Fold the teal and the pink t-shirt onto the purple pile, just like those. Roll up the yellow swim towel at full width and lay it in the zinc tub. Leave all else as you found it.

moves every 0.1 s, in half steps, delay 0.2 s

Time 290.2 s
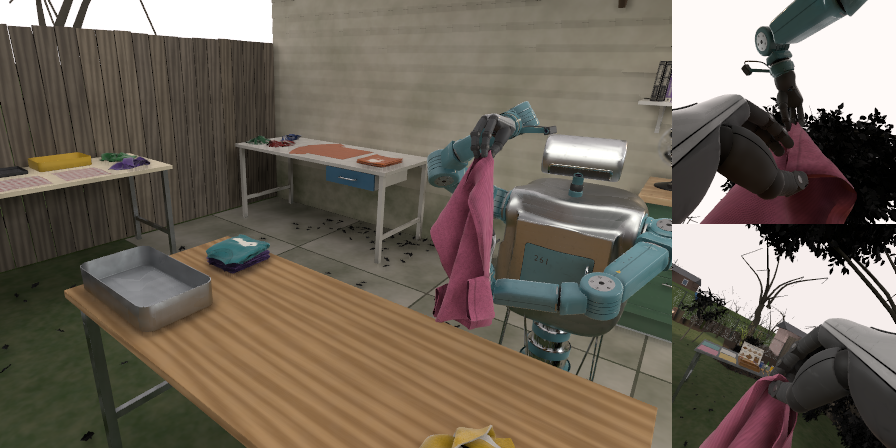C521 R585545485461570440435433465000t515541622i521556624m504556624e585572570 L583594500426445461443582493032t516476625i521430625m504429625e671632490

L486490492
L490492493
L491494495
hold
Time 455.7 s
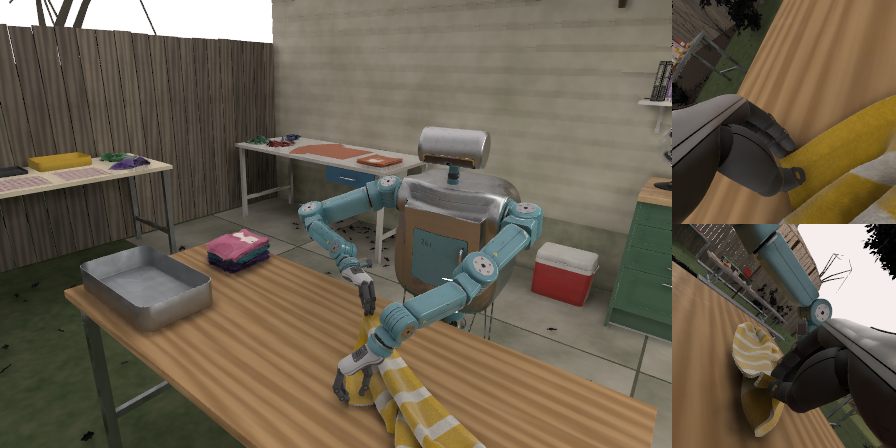C521 R529666520517585450527447420001t517542622i520558625m504558625e484633629 L518689463505600501598495520023t515472624i521434626m504433625e597628506

L502500501t500498500i500502500
Lt500496499i500504499
Lt500494498i500506498m500502499
Lt500501500i500501500m499500500
Lt500497500i500502500m500502500
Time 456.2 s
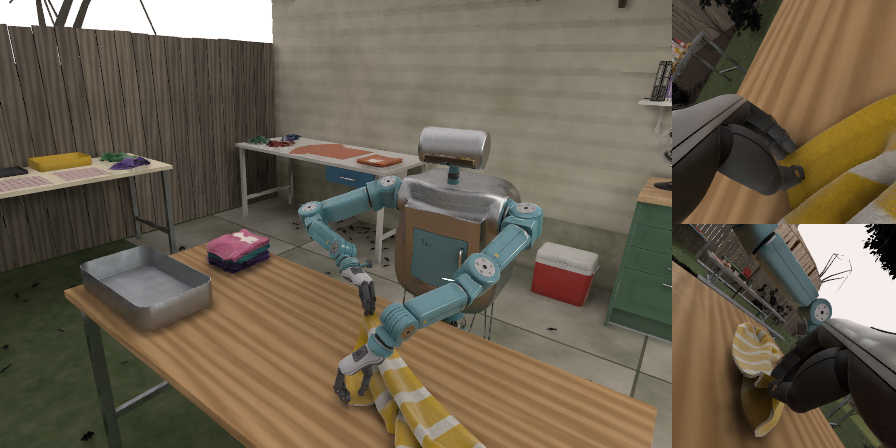C521 R529666520517585450527447420001t517542622i520558625m504558625e484633629 L518689463505600501598495520015t515467623i521439625m504436625e598628505

Lt501493498i500505499m500503499
Lt500501501i500499500m500501500
Lt500501500i499500500m500501500
Lt500498500i500502500m500501500
Lt500503501i500498501m500500501
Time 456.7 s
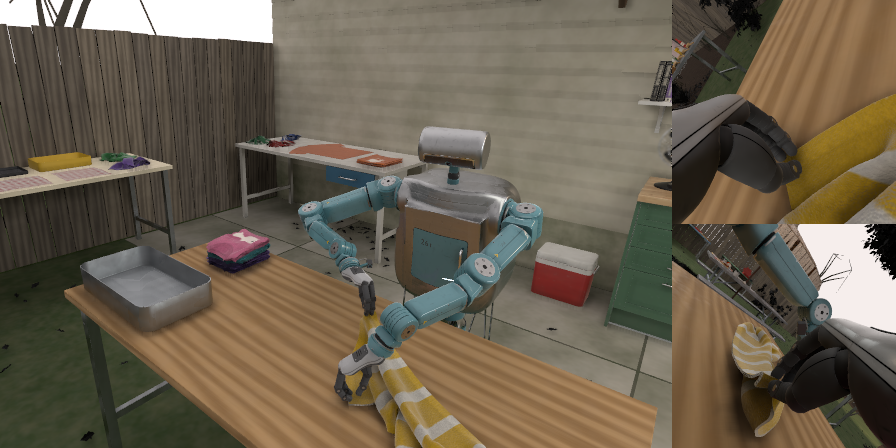C521 R529666520517585450527447420001t517542622i520558625m504558625e484633629 L518689463505600501598495520011t516465623i521441624m504438625e598628505

Lt500497500i500501500m500501500
L502500501t499502501i500498501
hold
Lt500496499i500503499m500502499
L500500500t500501500i500501500m500501500
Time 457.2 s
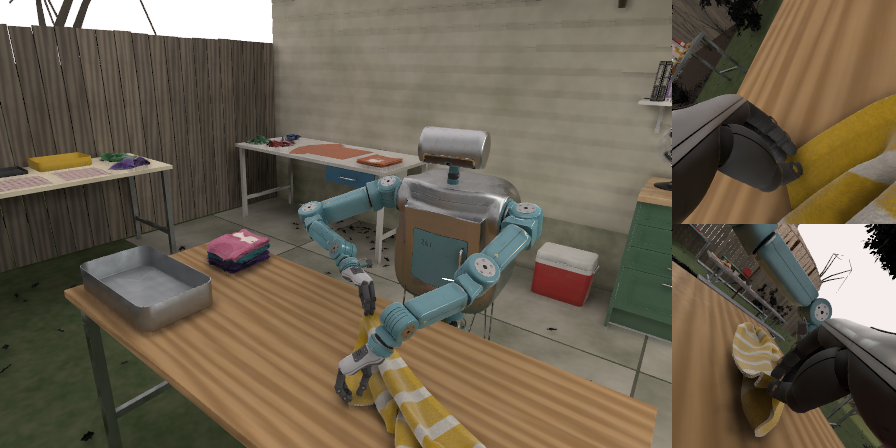C521 R529666521517585450527447420001t517542622i520558625m504558625e484633629 L518689463505600501598495520010t515465624i521441625m504439625e599629504

Lt500495499i500503499
Lt501491497i500506498m500502499
Lt501487496i500509497m500504499
Lt500504501i500497501m500499501
Lt500505502i500497501m500499501
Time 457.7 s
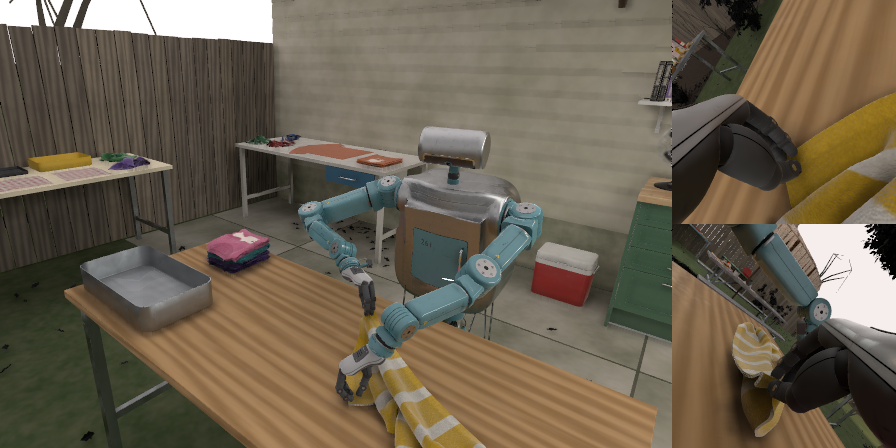C521 R529666520517585450527447420001t517542622i520558625m504558625e484633629 L519689463505600501598495520000t516458622i521446624m504441624e599629504

Lt500506502i500498501m500500501
Lt500502501i500499500m500501500
Lt500495498i500503499m500502499
Lt500500501i500500501m500502500
Lt500498500i500501500m500501500
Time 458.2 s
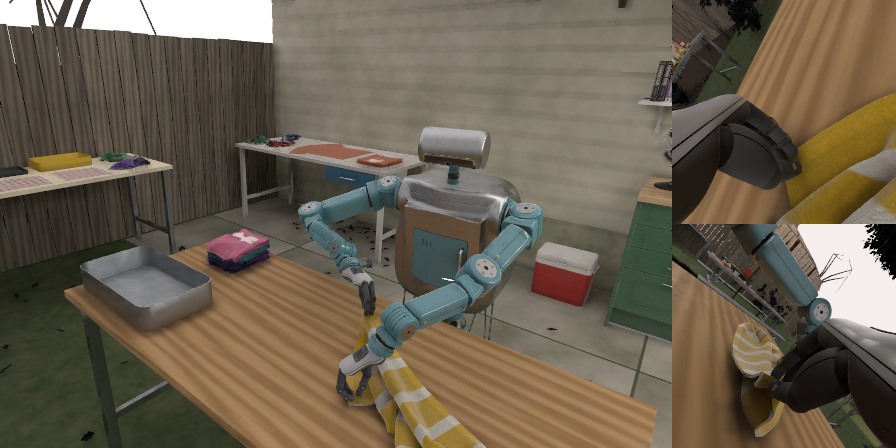C521 R529666520517585450527447420001t517542622i520558625m504558625e484633629 L518689463505600501598495520002t515461624i521444625m504443625e599629504

Lt500494498i500503499m500502499
Lt500502500i500500501m500501500
Lt500503501i500499501
L502500501t500501502i500502501m500503501
Li500505500m500504501
Lt500496500m500504500
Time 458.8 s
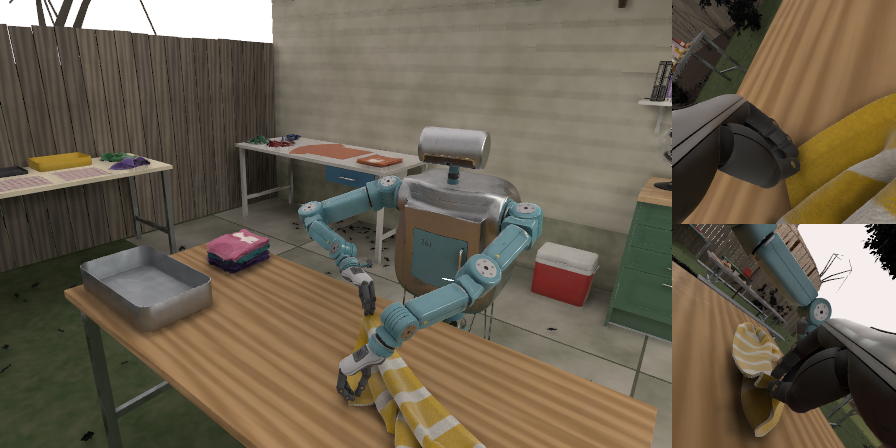C521 R529666520517585450527447420001t517542622i520558625m504558625e484633629 L518689463505600501598495520002t515461624i521444626m504444625e599629504

Li500503499m500501499
Lt500492498i499506498m500502499
Lt501487495i499509496m500504498
Lt501494498i500505498m500502500
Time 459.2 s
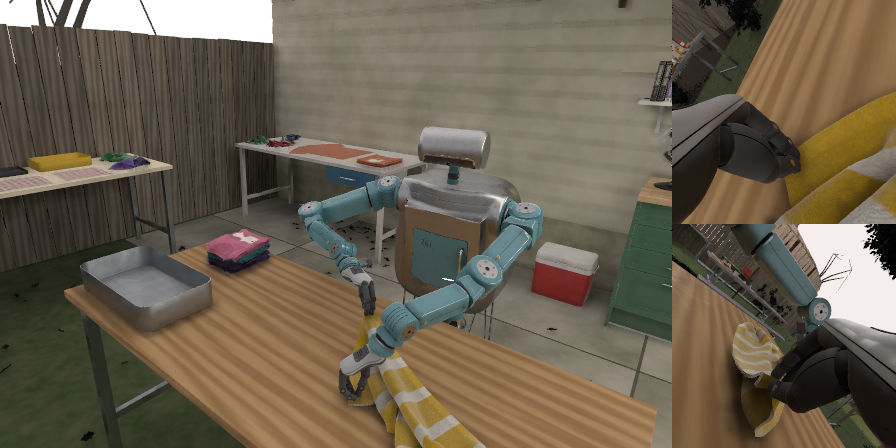C521 R529666520517585450527447420001t517542622i520558625m504558625e484633629 L519689463505600501598495520000t515458624i521448626m504448625e599629504

Lt501497499i500503499m500500501
Lm500499500
Lt501498499
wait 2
L500496500501496498500
L502490501501490498500
L501484502501484496500t500499499i500501499m500499500
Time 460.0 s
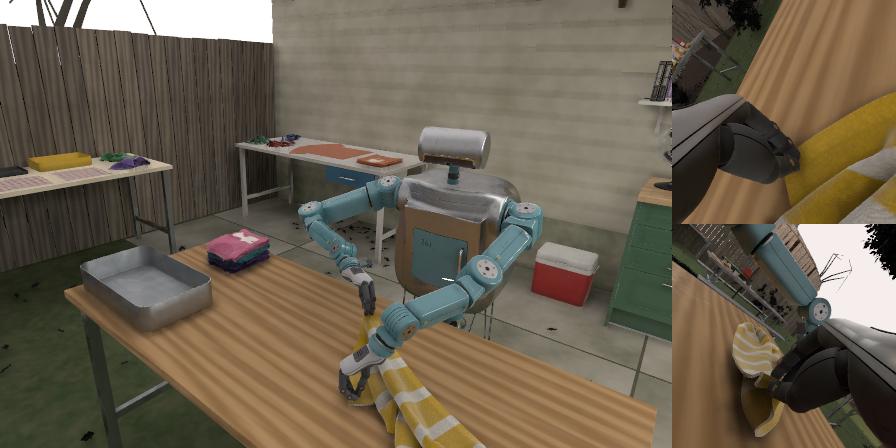C521 R529666520517585450527447420001t517542622i520558625m504558625e484633629 L519689463505600501598495520000t515458624i521448626m504448624e599629504

L504484501501482496500t500502500i500498500m500498501
L502486501501486496500t500508500i500492500m500492501
L502492501501490496500t501504501i500496500m500496501
L500496500t501508501i500492500m500492500
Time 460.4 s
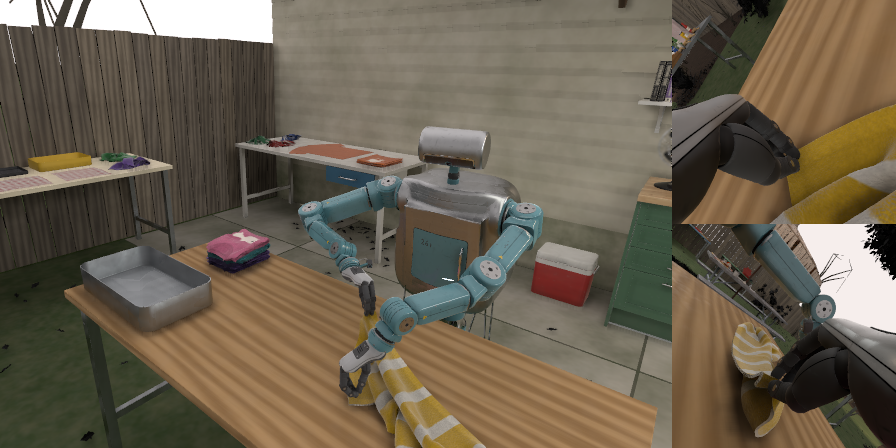C521 R529666520517585450527447420001t517542622i520558625m504558625e484633629 L519686463507600502595492531000t514460624i521447625m504447625e602629502

L500498500501498498500t500503500i500497500m500497500
L500500500t500507500i500492500m500493500
L500500500502500499500t500502500i500498500m500499500
L500500500502500499500t500506500i500494500m500494500
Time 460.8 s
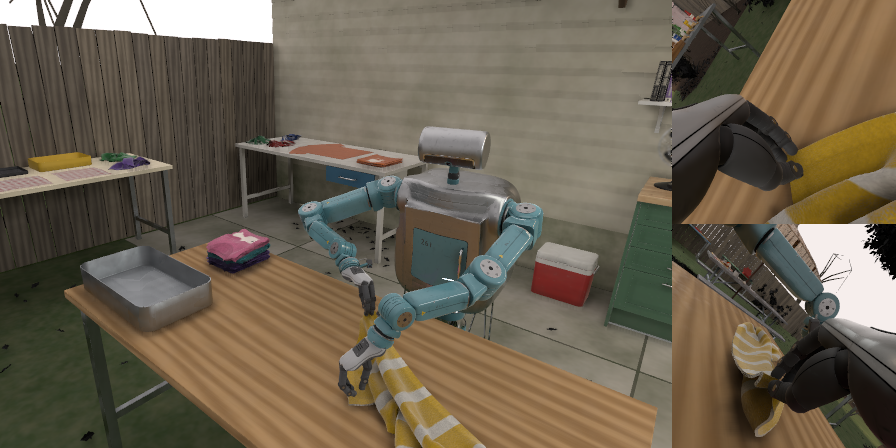C521 R529666520517585450527447420001t517542622i520558625m504558625e484633629 L519685463509600503594490534012t515467624i521440625m504439625e601628502

L499500502501500498500t500502500i500498500m500498500
Lt500507500i500493500m500493500
L500500500501498498500t500502500i500498500m500498500
Lt500507500i500494500m500494500
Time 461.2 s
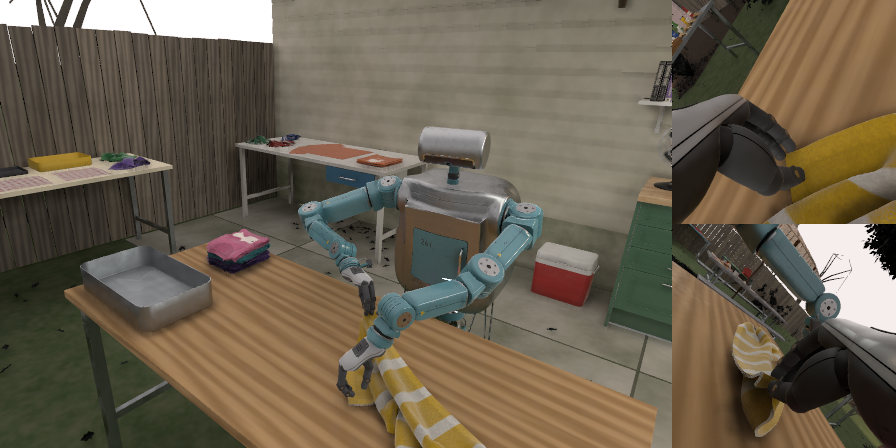C521 R529666520517585450527447420001t517542622i520558625m504558625e484633629 L519685463510599504593489534022t515471624i521435625m504435625e600628503

Lt500502500i500499500m500499500
Lt500507500i500493500m500493500
L500502500t500502500i500498500m500498500
Lt500506500i500494500m500494500
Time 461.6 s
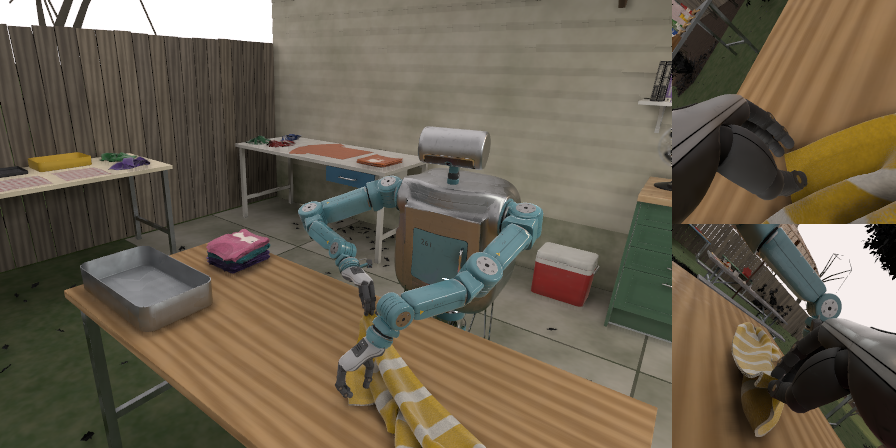C521 R529666520517585450527447420001t517542622i520558625m504558625e484633629 L519685463511599505593488535032t515477624i521430625m504430625e599627503

hold
hold
hold
hold
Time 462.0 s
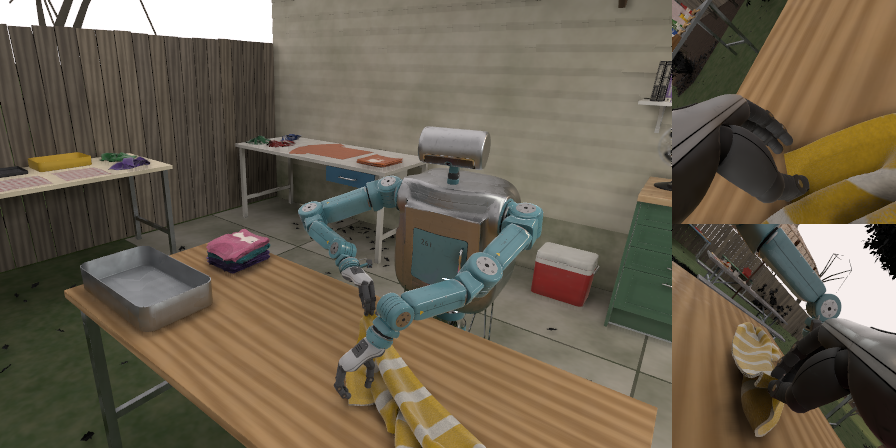C521 R529666520517585450527447420001t517542622i520558625m504558625e484633629 L519685463511599504593488535044t515483624i522423625m504423625e599627503

hold
L500506500
L500514500
L498516499
L498512499
hold
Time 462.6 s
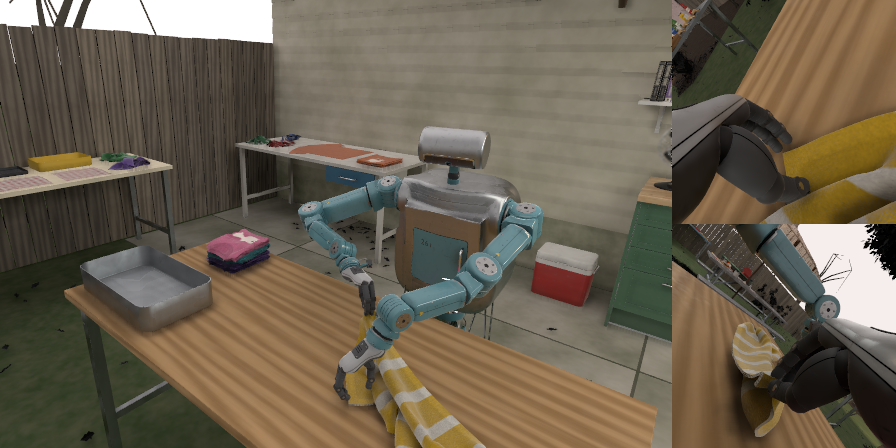C521 R529666520517585450527447420001t517542622i520558625m504558625e484633629 L519687463511599505593488535045t515483624i522423625m504423625e598628505

hold
hold
L500496500497498503500i500501500m500501500
L500494500496494507500t501498500m501500500
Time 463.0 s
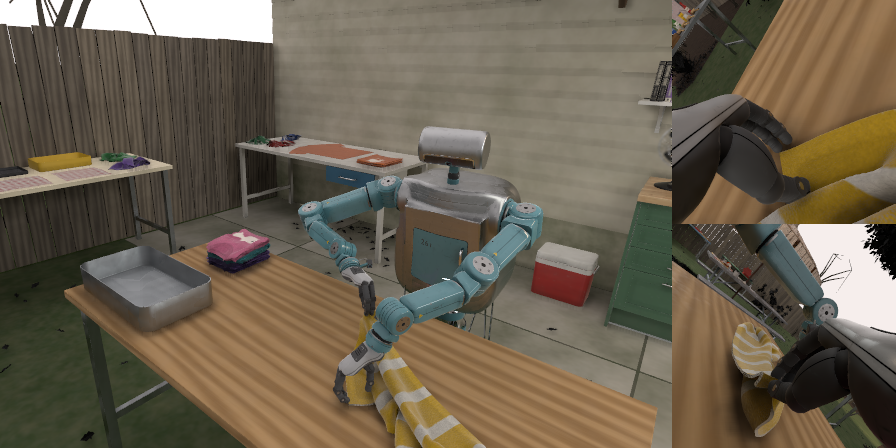C521 R529666520517585450527447420001t517542622i520558625m504558625e484633629 L519688463511599505593488535045t515483624i522423625m504423625e597628505

L502494499497492512500i500502500m500502500
L500494500496494513500t500499500
L501502502498496508500m500501500
L499508502
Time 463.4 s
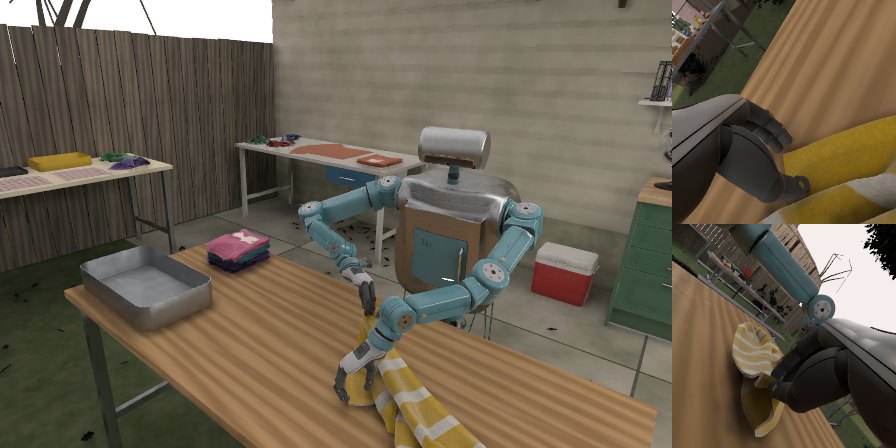C521 R529666520517585450527447420001t517542622i520558625m504558625e484633629 L519687463504600502592496539042t515482624i521425625m504425625e605632500

L500510500
L500510500
hold
hold
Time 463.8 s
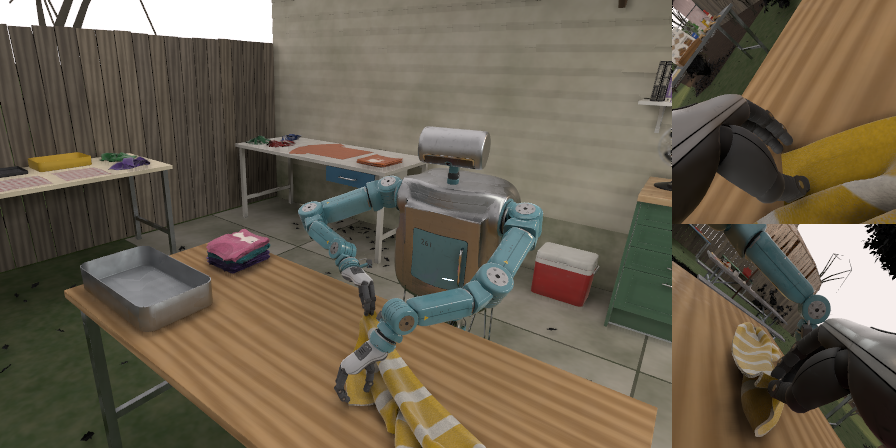C521 R529666520517585450527447420001t517542622i520558625m504558625e484633629 L519688463503600502592497540042t515482624i521425625m504425625e606633500

hold
L498502499
L498504499
L497506497498502499500
L497508497499504498500
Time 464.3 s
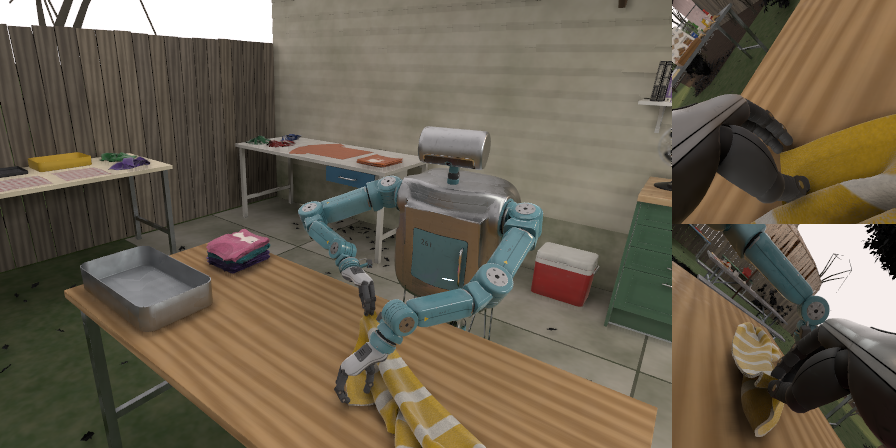C521 R529666520517585450527447420001t517542622i520558625m504558625e484633629 L519689463503600502592497540042t515482624i521425625m504425625e605633501

L496508499
hold
hold
L500502500
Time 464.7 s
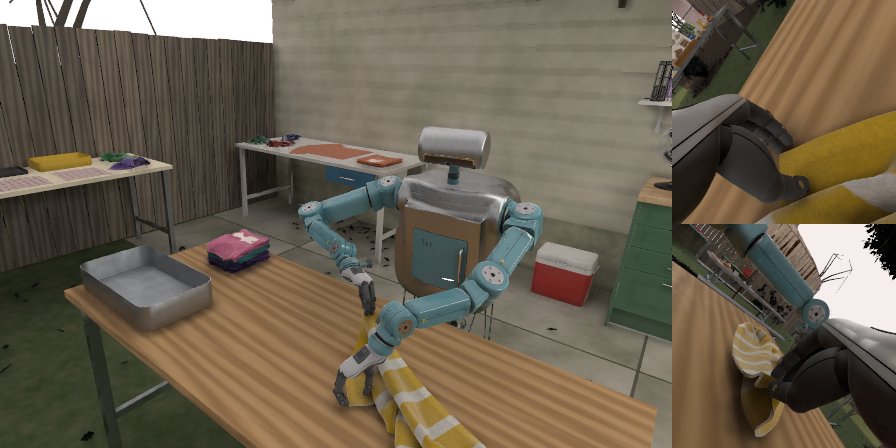C521 R529666521517585450527447420001t517542622i520558625m504558625e484633629 L518690463504600501592496538042t515482624i521425625m504425625e603633502

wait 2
Lt500498500i500502500m500502500
Lt501494499i499504499
Lt501488498i499508499m500504499
Lt501484497i499510498m500505499
Lm500505499
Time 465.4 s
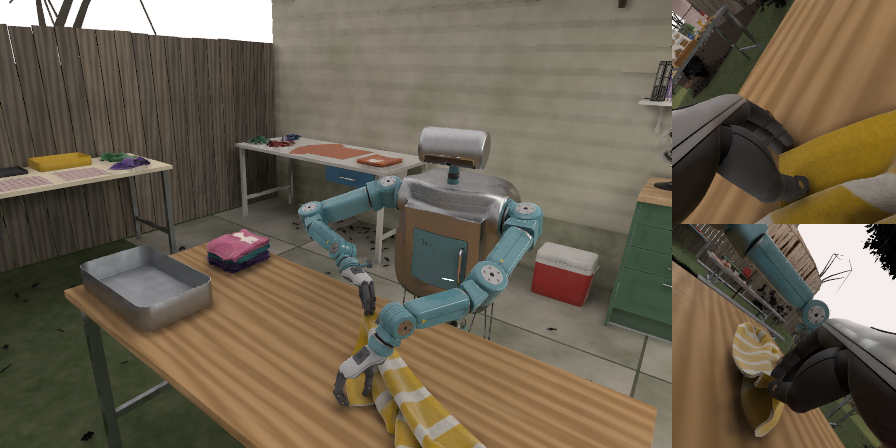C521 R529666521517585450527447420001t517542622i520558625m504558625e484633629 L518690463504600501592496538037t515479624i521428625m504427625e603633502

Lt501492498i500506499m500505499
Lt500497500
Lt500500501i500501500m500502500
L502500501t500500501i500501501m500502501
